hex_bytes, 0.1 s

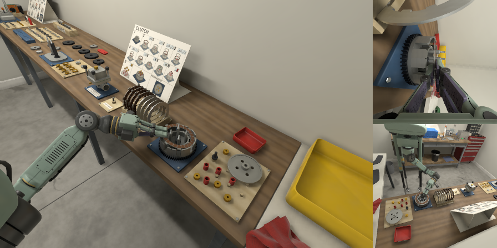R -50 469 473, 98 21 6, 21 -98 1, 2. Base. Camera 547, 5 66 75, 100 -8 0

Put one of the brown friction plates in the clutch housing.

800800800800800800FF9800800800
